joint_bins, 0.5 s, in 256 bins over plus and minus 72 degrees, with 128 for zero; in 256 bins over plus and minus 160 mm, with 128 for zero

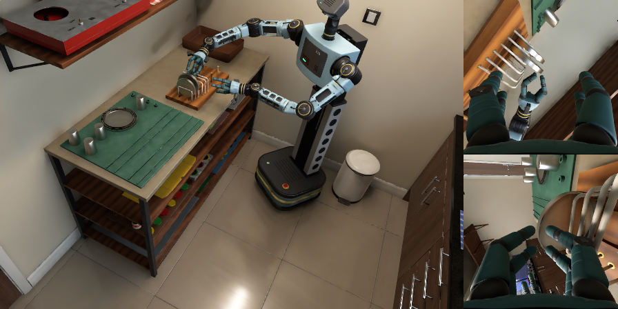R joints 59 61 -70 65 -25 34 -83, 674 -350 1015, 75 58 -32, -28 -17 -95, 15, tips 19 -15 131, 19 15 131, -19 15 131, -19 -15 131. L joints 43 0 -70 73 -36 -24 -62, 583 -198 995, 76 -64 -10, 48 45 75, 112, tips 19 66 131, 19 -66 131, -19 -66 131, -19 66 131. Torso joints 743. Base. Camera 1343 1241 2128, -38 -59 -72, -89 45 10

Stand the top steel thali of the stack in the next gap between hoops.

133 136 127 137 124 129 137 34 128 128 128 128 128 128 128 128 128 128 128 128 128 128 128 128 128 128 128 255 128 128 128 128 128 128 128 128 128 128 128 128 128 128 128 128
